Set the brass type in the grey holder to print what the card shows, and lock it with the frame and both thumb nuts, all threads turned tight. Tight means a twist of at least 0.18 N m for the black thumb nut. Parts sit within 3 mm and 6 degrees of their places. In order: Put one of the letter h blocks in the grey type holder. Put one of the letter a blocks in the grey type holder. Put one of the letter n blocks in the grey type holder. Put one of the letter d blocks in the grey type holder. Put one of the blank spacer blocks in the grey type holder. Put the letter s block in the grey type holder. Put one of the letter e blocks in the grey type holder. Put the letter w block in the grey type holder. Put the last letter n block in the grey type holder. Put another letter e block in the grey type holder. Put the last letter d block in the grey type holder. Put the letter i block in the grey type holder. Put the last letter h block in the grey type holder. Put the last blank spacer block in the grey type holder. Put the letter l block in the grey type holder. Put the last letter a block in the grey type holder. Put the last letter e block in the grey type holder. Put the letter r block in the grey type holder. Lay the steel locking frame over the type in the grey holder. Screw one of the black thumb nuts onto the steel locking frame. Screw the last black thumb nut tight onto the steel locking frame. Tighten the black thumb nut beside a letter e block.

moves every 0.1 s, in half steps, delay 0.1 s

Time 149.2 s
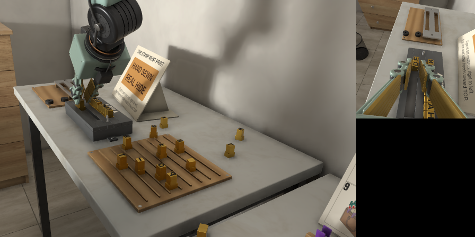C521 R433571474460571559582499557020e432405390

R517470477486510507500
R530482456475520511500
R541494442468526514500
R546500435462530516500
R549504432461534514500
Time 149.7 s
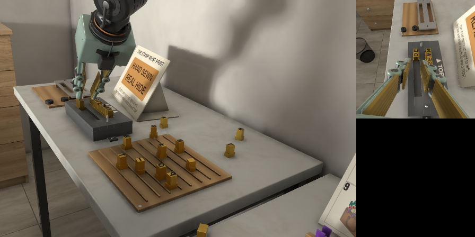C521 R439565464462577551590516541028e430396383

R548504431460536511500
R548504431461538509500
R548506431461538505500
R548504431462538503500
R549502432463540499500
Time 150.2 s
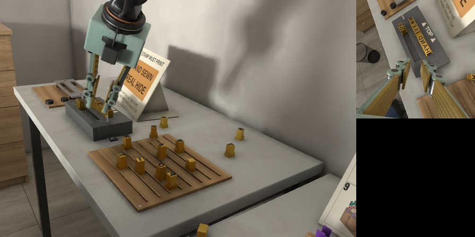C521 R452566446469588536594533500028e431391376

R550504430464542497500
R548504430467544496500
R548504431467544494500
R548502431468546493500
R548502431472546490500
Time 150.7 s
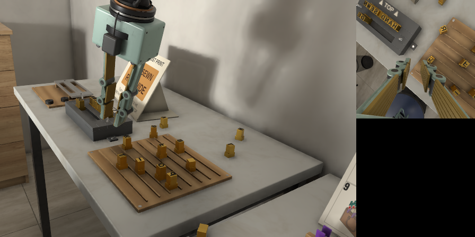C521 R465566427481596520585527454028e431387370

R551504428474546489500
R549504428475548487500
R543504436477544488500
R539504445481540487500
R533508454485532489500
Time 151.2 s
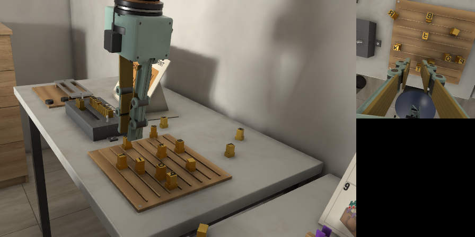C521 R477567409494600507558509419028e431384365

R525510463489524491500
R518512475492516494500
R508514486493510497500
R504510495
R501504498
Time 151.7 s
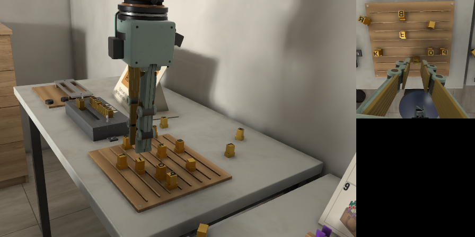C521 R483570402499600501543501410028e433385364

hold
hold
R500514500
R500530500
R499544502
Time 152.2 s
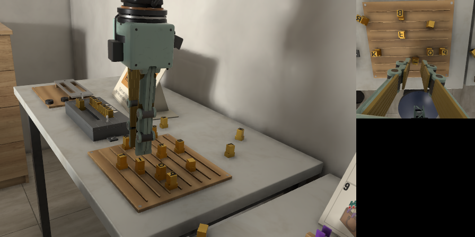C521 R483572402500600500543500410028e433386365

R499546502
R500536500
R500524500
hold
R500502500
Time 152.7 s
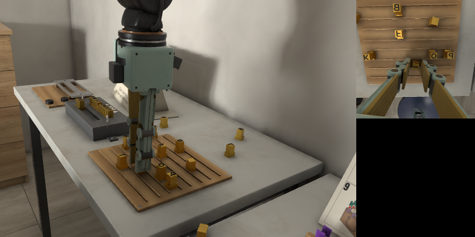C521 R483581402499600500543500410028e438393369

hold
R500500500500500500472
hold
hold
hold
hold
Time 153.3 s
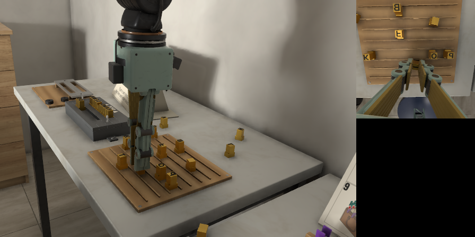C521 R483581402500600500543500410015e438393369

hold
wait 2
R500484500
R500462500
R497436501
R495424507500504500500
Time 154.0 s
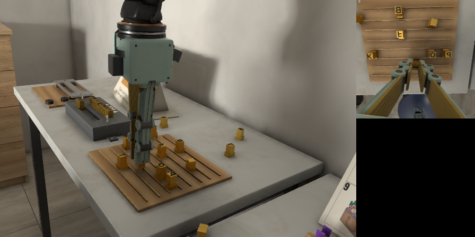C521 R483576402500600500543500410015e436390367

R481432529500516500500
R463452554499530502500
R446476579497544501500
R437490595499552502500
R431496603502556501500
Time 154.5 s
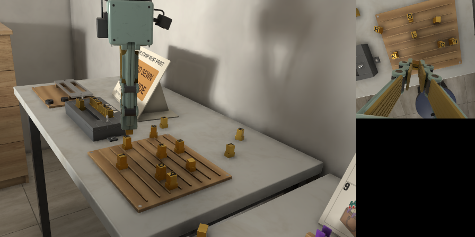C521 R473562415500600499518499402015e424381369

R432498601504556502500
R430496600504556502500
R430498600504556502500
R430498600504556502500
R432498601504556502500
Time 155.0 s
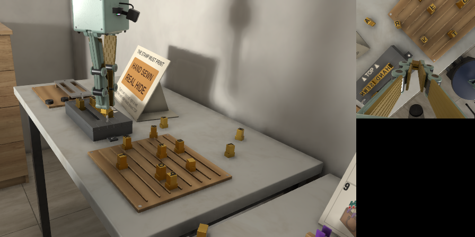C521 R455562442501600499465499406015e411383385

R433496597504556502500
R436498592504552502500
R445502581506544501500
R452506569505538502500
R465512550504530502500
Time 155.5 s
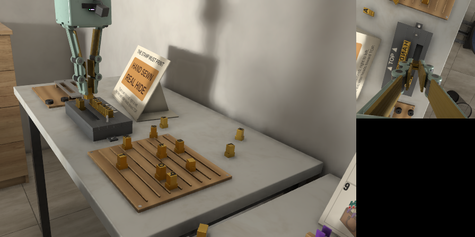C521 R438561467501600499426500433015e399388398

R478520536504520502500
R487536519504510502500
R498546505
R503540499
R501526498
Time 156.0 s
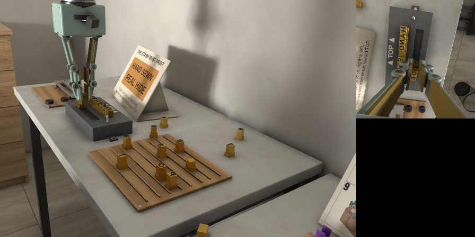C521 R433570473500600500418500443015e397394405

R500510500
hold
hold
hold
R499508502
R497516503
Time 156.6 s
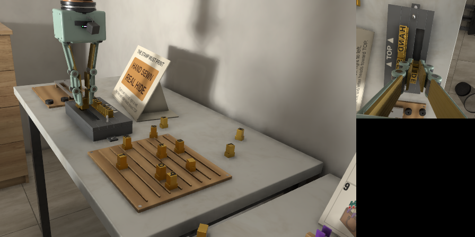C521 R433572473500600501418500443015e398396407

R498520504
R499516502
R499510502
hold
hold
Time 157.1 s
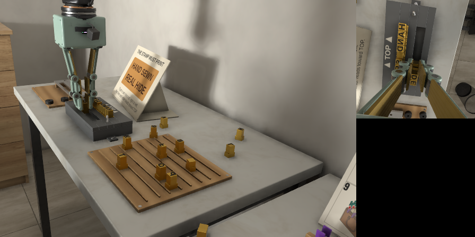C521 R433576474500600500418500443015e399399409

R500502500500500500510
R500502500500500500505
hold
hold
R500496500
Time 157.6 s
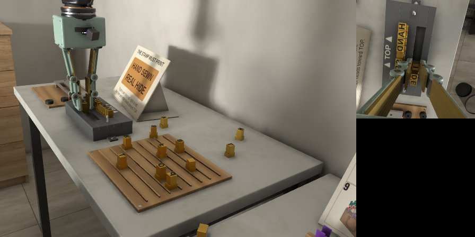C521 R433576474500600500418500443020e399399409

R500480500
R501464498
R505454498500496500500
R519458497500490500508
R550472491498476499500
